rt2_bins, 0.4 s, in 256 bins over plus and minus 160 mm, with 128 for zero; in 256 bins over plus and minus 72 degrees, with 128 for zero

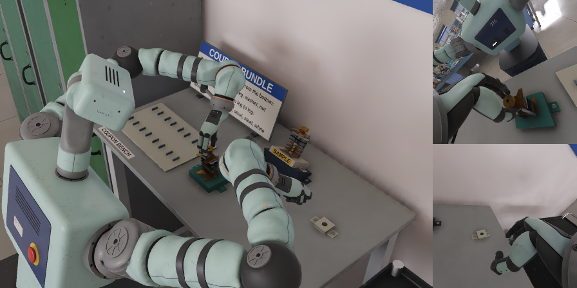R 489 -266 156, 29 24 -93, 65 -76 0, 21, tips 14 16 91, 14 63 92, 5 37 62. L 498 45 104, 0 1 -100, 89 45 0, 31, tips 13 -17 104, 20 -61 105, 5 -61 105. Base. Camera -126 -812 937, 48 63 -61, 80 -60 0

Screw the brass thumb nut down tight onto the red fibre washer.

0 128 128 128 128 128 128 187 128 128 128 128 128 128 128 128 128 128 128 128 128 128 210 157 128 128 128 128 128 128 128 128 128 128 128 128
